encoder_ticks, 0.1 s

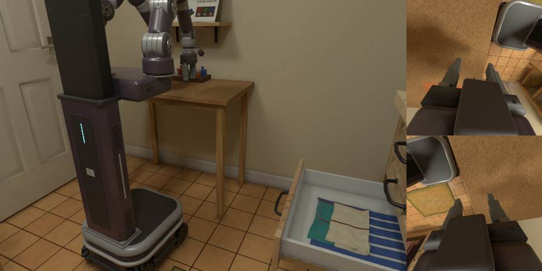R joints -14 30 8 108 0 33 -75, 432 -95 880, 0 -1 -100, 100 0 0, 60. L joints -15 27 16 103 0 34 -75, 436 92 880, 1 0 -100, -100 0 -1, 60. Torso joints 650. Base. Camera -845 -906 1167, 80 46 -38, 49 -87 -2
1887,2395,2142,3279,2043,2427,1191,60,1881,2354,2227,3220,2046,2434,1190,60,650,0,0,2048

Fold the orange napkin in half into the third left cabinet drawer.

1888,2396,2142,3278,2045,2427,1188,60,1880,2356,2226,3219,2044,2436,1193,60,650,-5,6,2070
